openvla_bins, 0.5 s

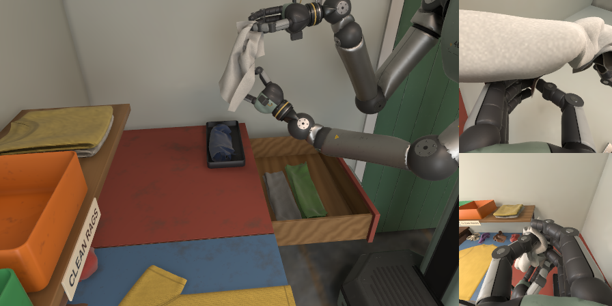R 67 -337 905, -97 24 -8, -20 -53 83, 0, tips 0 -3 141, 23 1 143, 0 14 147, -23 2 143. L 32 -230 993, -74 -66 14, 62 -74 -27, 2, tips 0 8 140, 23 -11 144, 0 -12 144, -23 -12 144. Base. Camera 1511, -3 -84 -54

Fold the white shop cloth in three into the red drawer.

128 128 128 128 128 128 0 128 128 128 128 128 128 128 128 128 128 128 128 128 128 128 128 128 128 0 128 122 126 128 132 128 128 133 127 128 133 127 128 128 128
